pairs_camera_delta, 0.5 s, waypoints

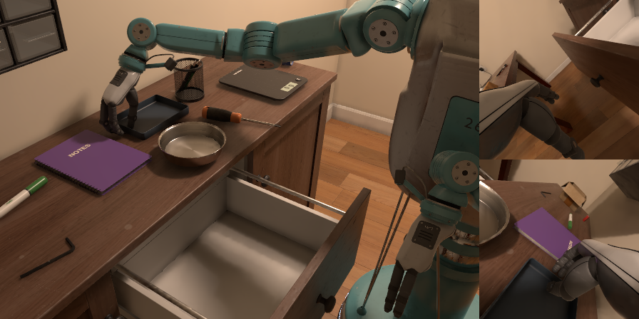R -277 -78 1056, 0 82 57, -62 44 -64, 20, tips 15 29 124, 22 64 125, 5 64 125. L 292 222 786, 2 80 60, 56 -51 65, 96, tips 15 12 123, 21 -106 124, 4 -106 125. Camera 787, 1 -82 -57

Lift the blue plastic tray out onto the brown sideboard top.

R: position x=+0 y=-20 z=-15 grip=+2 thumb thumb_x=+0 thumb_y=+0 thumb_z=+0 index index_x=+0 index_y=+1 index_z=+0 middle middle_x=+0 middle_y=+1 middle_z=+0 | L: position x=+0 y=+0 z=+0 rotation rx=+0.0 ry=-0.3 rz=+0.3
